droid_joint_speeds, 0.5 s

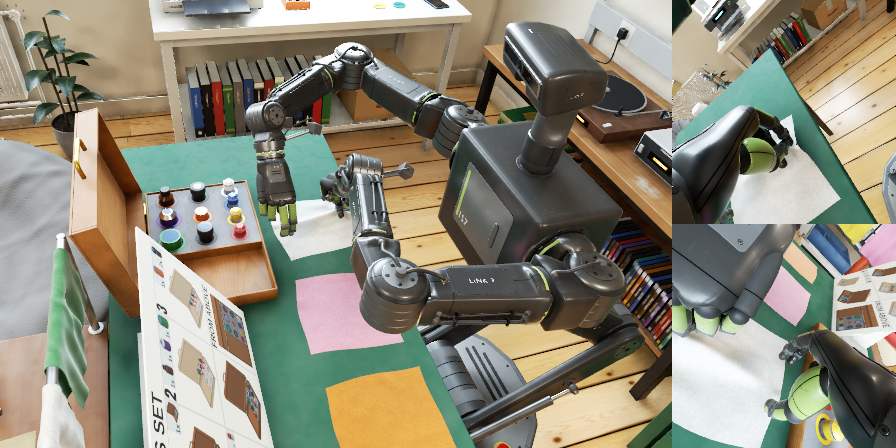R joints 100 65 -100 103 125 -66 -59, 423 -228 813, 0 1 -100, 2 100 1, 58, tips 15 10 124, 23 84 125, 6 83 126, -10 40 66, -22 40 59. L joints 94 -5 -90 100 83 -53 18, 285 -222 813, 0 0 -100, 0 100 0, 0, tips 17 -60 117, 24 -64 124, 5 -39 119, -10 -43 56, -22 -42 51. Torso joints 237. Base. Camera 633 610 1635, -27 -67 -69, -95 30 8

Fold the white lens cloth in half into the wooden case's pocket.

[-0.08, -0.01, -0.02, 0.01, -0.04, 0.07, -0.01, 0.39, 0.000, 0.000, 0.000, 0.000, 0.000, 0.000, 0.000, 0.000, 0.000, 0.000, 0.000, 0.000, 0.000, 0.000, 0.000, 0.00, 0.00, 0.00, 0.00, 0.00, 0.00, 0.00, 1.00, 0.000, 0.000, 0.000, 0.000, 0.000, 0.000, 0.000, 0.000, 0.000, 0.000, 0.000, 0.000, 0.000, 0.000, 0.000, 0.000, 0.000, 0.000, 0.000]
